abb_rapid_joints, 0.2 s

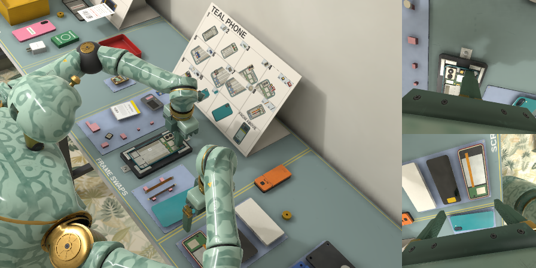R joints 139 65 -95 120 -114 126 -78, 468 -295 100, 0 1 -100, -100 1 0, 110. L joints 124 5 -96 73 -112 108 -148, 597 -12 30, 0 0 -100, 0 -100 0, 0. Torso joints 116. Base. Camera -48 -757 1145, 48 48 -74, 78 -62 10
T_ROB_R: MoveAbsJ [139.3,65.4,-95.4,120.1,-114.1,126.4,-78.1], vmax, fine, tool0;
T_ROB_R: g_MoveTo 110.0;
T_ROB_L: MoveAbsJ [123.7,5.5,-95.7,72.9,-111.6,108.4,-147.8], vmax, fine, tool0;
T_ROB_L: g_MoveTo 0.0;
Set_torso [116.1];
Set_base [0.0,0.0,0.0];

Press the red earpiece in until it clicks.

T_ROB_L: MoveAbsJ [123.5,5.4,-95.7,72.7,-111.6,108.4,-147.9], vmax, fine, tool0;
T_ROB_L: g_MoveTo 0.4;
Set_base [0.1,-0.1,0.0];
